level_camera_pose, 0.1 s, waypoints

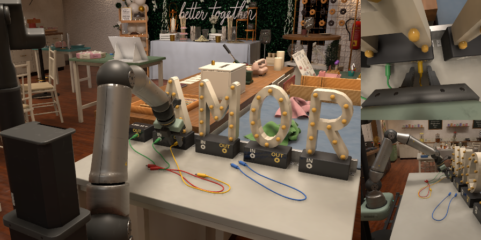R -25 513 1354, 23 87 44, 88 0 -48, 32. Base. Camera 1353, 0 30 96, 100 1 0
R494628589523587544588500452032 B500500500

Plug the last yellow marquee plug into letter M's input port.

R493620582518587546593500462032
